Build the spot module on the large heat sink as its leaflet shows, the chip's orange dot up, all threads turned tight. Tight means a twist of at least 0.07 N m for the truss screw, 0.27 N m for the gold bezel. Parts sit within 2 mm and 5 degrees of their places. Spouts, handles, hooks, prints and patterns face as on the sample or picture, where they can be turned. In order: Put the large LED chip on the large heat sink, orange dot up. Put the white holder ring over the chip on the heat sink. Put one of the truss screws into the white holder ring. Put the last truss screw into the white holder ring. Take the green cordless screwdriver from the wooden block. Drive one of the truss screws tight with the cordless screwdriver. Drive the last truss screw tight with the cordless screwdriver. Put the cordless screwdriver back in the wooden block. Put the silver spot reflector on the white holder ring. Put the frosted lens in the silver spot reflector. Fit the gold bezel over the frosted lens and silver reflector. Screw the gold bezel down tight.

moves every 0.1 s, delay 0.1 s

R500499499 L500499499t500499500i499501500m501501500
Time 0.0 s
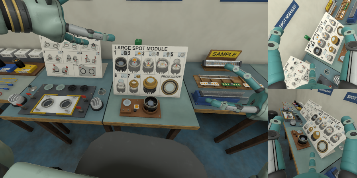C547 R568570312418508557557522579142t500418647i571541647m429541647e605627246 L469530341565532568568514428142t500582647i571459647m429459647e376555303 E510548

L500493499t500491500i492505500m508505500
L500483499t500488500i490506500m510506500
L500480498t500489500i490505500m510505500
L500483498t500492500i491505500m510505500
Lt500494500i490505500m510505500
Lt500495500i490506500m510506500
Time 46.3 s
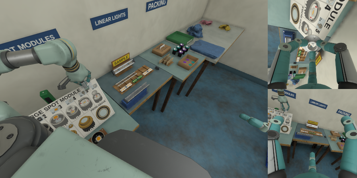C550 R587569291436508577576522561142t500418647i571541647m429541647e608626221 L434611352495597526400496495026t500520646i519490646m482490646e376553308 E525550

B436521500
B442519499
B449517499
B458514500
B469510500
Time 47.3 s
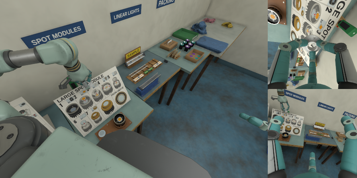C550 R588569292437508577576522561142t500418647i571541647m429541647e606626218 L434611352495597526400496495026t500520646i519490646m482490646e374553306 E525550

Li494504498m506505497
hold
hold
hold
hold
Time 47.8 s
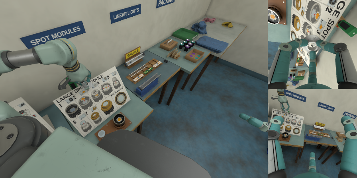C550 R587569291436508577576522561142t500418647i571541647m429541647e606626218 L434611352495597526400496495026t500520646i519490646m481490646e374553306 E525550

L508507496499500500500
L516517491497500500500
L526529484495501499500
L534539480494501499500
L541546477493501499500
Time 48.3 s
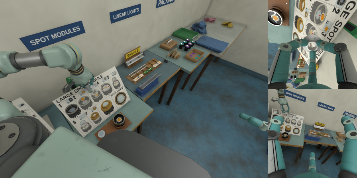C550 R587569291436508577576522561142t500418647i571541647m429541647e606626218 L438616350495597523400496495026t500520646i519490646m481490646e376554308 E525550

R500499498 L544551476492501499500
L546552476492502498500
L545553475492502498500
L545553475492502498500
L545552474492501498500
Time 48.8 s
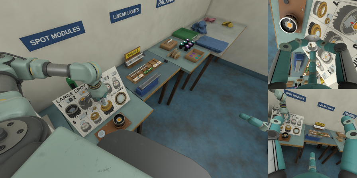C550 R587569291436508577576522561142t500418647i571541647m429541647e605626218 L454636341497599513400497497026t500520646i519490646m481490646e387562321 E525550

L545552475492501498500
L544550475492501498500
L539545478493501499500
L532536482494501499500
L521524488496501499500
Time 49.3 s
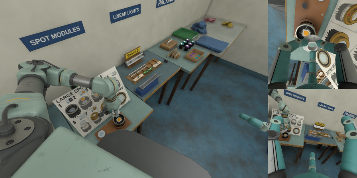C550 R587569291436508577576522561142t500418647i571541647m429541647e605626218 L470655333499600503400499499026t500520646i519490646m481490646e402576331 E525550

hold
L504504496
hold
hold
L500499499
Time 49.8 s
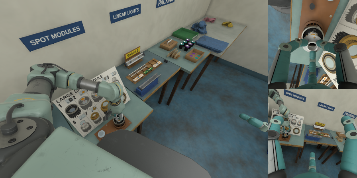C550 R587569291436508577576522561142t500418647i571541647m429541647e605626218 L475660330500600500400500500026t500520646i519490646m481490646e407581333 E525550

hold
hold
hold
L499500500
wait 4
L499504499
L498510499
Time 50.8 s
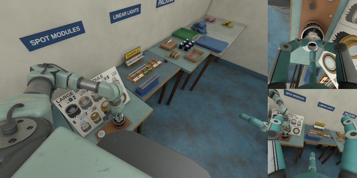C550 R587569291436508577576522561142t500418647i571541647m429541647e605626218 L474660330500600500400500500026t500520646i519490646m481490646e407581333 E525550

L498518498500499500500
L498522498
L499522498
L499519499
L499515499
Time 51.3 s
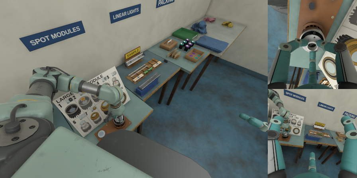C550 R587569291436508577576522561142t500418647i571541647m429541647e605626218 L474667330500600500400500499026t500520646i519490646m481490646e408584332 E525550

L499512499
L499509499
L500506499t500496499i495503498m504503499
Lt500499499i498501499m501501499
L500501499t500501500i501500500m499500500
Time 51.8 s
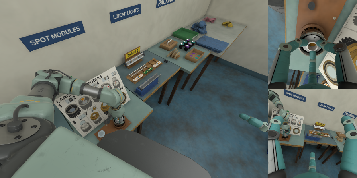C550 R587569291436508577576522561142t500418647i571541647m429541647e605626218 L474671330500600500400500499026t500521646i519490646m481490646e408587331 E525550

Lt500502500i502499500m498499500
Lt500503500i503498500m498499500
hold
Lm498499500
Lm498498500
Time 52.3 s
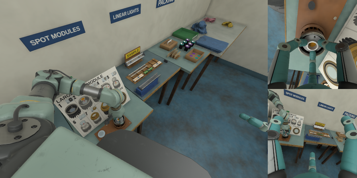C550 R587569291436508577576522561142t500418647i571541647m429541647e605626218 L474672330500600500400500499031t500524646i520489646m479489645e408587331 E525550

Li503498501
Lm498498500
Li504498501m497498501
hold
Li504498501
Li504498501
Li505498501
Lm497498501
L500497499i505498502
L500495499
L500489499
L500484499i504498501
L500479500m501501500
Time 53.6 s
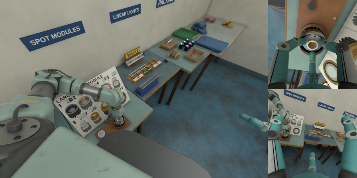C550 R587569291436508577576522561142t500418647i571541647m429541647e605626218 L474670330500600500400500499036t500524646i524487647m477487646e408587331 E525550

L499478499t500501500i498500500
L499483499i497501499m501500500
L499489499t500501500
Lt500501500
L500497500i499500500
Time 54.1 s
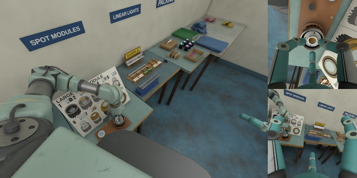C550 R587569291436508577576522561142t500418647i571541647m429541647e605626218 L474664330500600500400500499036t500525646i523487646m478487646e407583332 E525550

hold
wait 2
Lt500508503i507496503m493496503
Lt500525505i523487505m477487505
Lt500543503i538478502m462478503
Lt500543499i541476498m459476498
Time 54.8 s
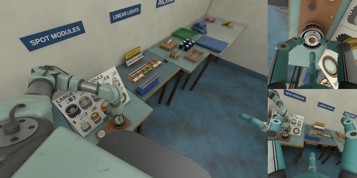C550 R587569291436508577576522561142t500418647i571541647m429541647e605626218 L474664330500600500400500499053t500535649i530483650m470483649e407583332 E525550

Lt500533495i529483495m471483495
hold
hold
hold
L498499496500496500500t500497500i498501500m502501500
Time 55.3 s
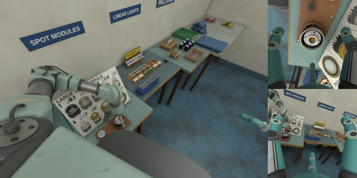C550 R587569291436508577576522561142t500418647i571541647m429541647e605626218 L474664330500600500400500499142t500582647i570460647m430460647e407583332 E525550

L496500492500491500500t500485500i491505500m510505500
L493500487500484500500t500487500i490506500m511506500
L491500484500479500500t500490499i491505499m510505499
L490500481500476500500t500495499i491505499m509505499
L489500480500474500500t500496500i490505500m510506500
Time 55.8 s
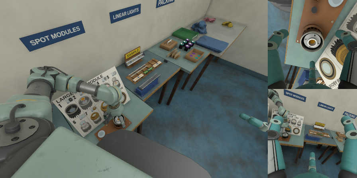C550 R587569291436508577576522561142t500418647i571541647m429541647e605626218 L473664328500600500401500487122t500568647i560465647m441466647e406583331 E525550

L489500479501473500500t500495500i490506500m511507500
L489501480501473500500t500494500i489506500m511507500
L488501479500473500500t500492500i490506500m511506500
L488501480500473500500t500492500i490506500m511506498
L488500479500473500500t500492500i490506496m511506494e492500494
